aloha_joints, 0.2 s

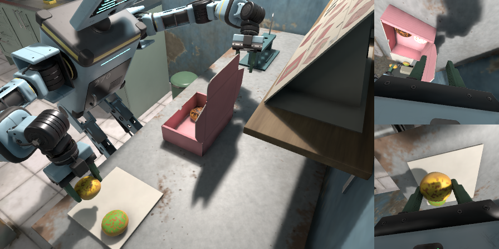R joints 123 78 -76 104 89 -94 25, 492 -466 89, 17 0 -98, 0 100 0, 64. L joints 136 37 -91 65 126 -73 -47, 669 182 183, 18 -62 -77, 96 27 0, 45. Torso joints 320. Camera 940 -627 657, -41 61 -67, 85 53 -3
[2.382, 0.648, -1.588, 1.138, 2.192, -1.271, -0.819, 0.41, 2.139, 1.366, -1.323, 1.818, 1.557, -1.647, 0.445, 0.58, 0.320]

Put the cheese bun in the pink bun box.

[2.382, 0.647, -1.588, 1.137, 2.193, -1.272, -0.820, 0.41, 2.176, 1.304, -1.288, 1.890, 1.585, -1.719, 0.581, 0.57, 0.320]
